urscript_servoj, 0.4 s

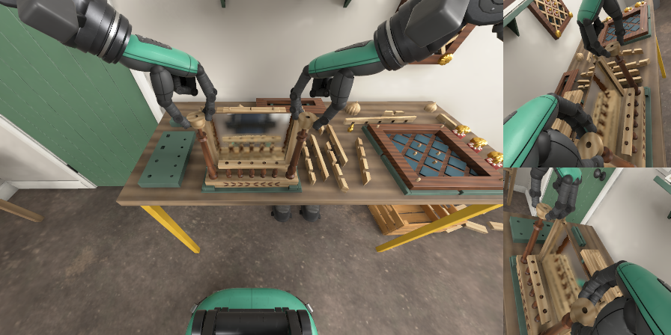R joints 97 64 -62 124 -86 68 -163, 461 -110 229, 0 12 -99, 70 71 8, 28, tips 15 25 124, 23 68 126, 6 67 125, -10 43 56, -22 42 50. L joints 106 64 -71 121 102 -66 5, 459 106 233, -1 -9 -100, -57 82 -7, 27, tips 16 -24 124, 24 -66 125, 6 -67 125, -10 -43 56, -22 -42 51. Torso joints 167. Base. Head 0 38. Camera 181 0 422, 63 0 -78, 0 -100 0
servoj([1.6966, 1.1170, -1.0871, 2.1616, -1.5054, 1.1954, -2.8389]) # right
rq_move(182) # right
set_thumb([0.015, 0.025, 0.124]) # right
set_index([0.023, 0.068, 0.126]) # right
set_middle([0.006, 0.067, 0.125]) # right
set_ring([-0.010, 0.043, 0.056]) # right
set_little([-0.022, 0.042, 0.050]) # right
servoj([1.8483, 1.1095, -1.2455, 2.1049, 1.7857, -1.1558, 0.0921]) # left
rq_move(182) # left
set_thumb([0.016, -0.024, 0.124]) # left
set_index([0.024, -0.066, 0.125]) # left
set_middle([0.006, -0.067, 0.125]) # left
set_ring([-0.010, -0.043, 0.056]) # left
set_little([-0.022, -0.042, 0.051]) # left
set_torso([0.167])
set_base([0.000, 0.000, 0.0000])
set_head([0.0002, 0.6682])

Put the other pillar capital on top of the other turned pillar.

servoj([1.6729, 1.1268, -1.0972, 2.1740, -1.5258, 1.1721, -2.8409]) # right
rq_move(222) # right
set_thumb([0.016, 0.039, 0.121]) # right
set_index([0.023, 0.062, 0.124]) # right
set_middle([0.006, 0.060, 0.123]) # right
set_ring([-0.011, 0.042, 0.056]) # right
set_little([-0.021, 0.041, 0.051]) # right
servoj([1.8288, 1.1201, -1.2528, 2.1204, 1.7687, -1.1365, 0.0912]) # left
rq_move(221) # left
set_thumb([0.016, -0.039, 0.121]) # left
set_index([0.023, -0.058, 0.123]) # left
set_middle([0.006, -0.059, 0.122]) # left
set_little([-0.021, -0.041, 0.052]) # left
set_head([0.0032, 0.6669])
